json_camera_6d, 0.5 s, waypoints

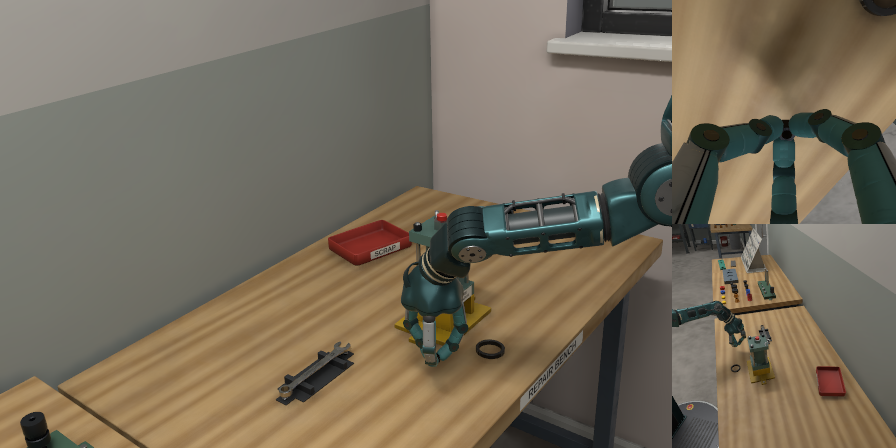R 157 208 1155, 7 91 41, 71 24 -66, 7, tips 0 -10 151, 12 7 151, -10 6 152. Base. Camera 729, -7 -91 -41
{"arm": {"position": [0.157, 0.208, 1.155], "rotation": [0.703, -0.335, 0.628, 0.708, 0.240, -0.664], "gripper": 0.007, "thumb": [0.000, -0.010, 0.151], "index": [0.012, 0.007, 0.151], "middle": [-0.010, 0.006, 0.152]}, "base": [0.000, 0.000, 0.000]}

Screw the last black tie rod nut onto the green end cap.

{"arm": {"position": [0.160, 0.043, 1.176], "rotation": [0.906, -0.227, 0.358, 0.418, 0.339, -0.843], "gripper": 0.015, "thumb": [0.000, 0.011, 0.138], "index": [-0.015, -0.008, 0.132], "middle": [0.017, -0.009, 0.131]}, "base": [0.000, 0.000, 0.000]}
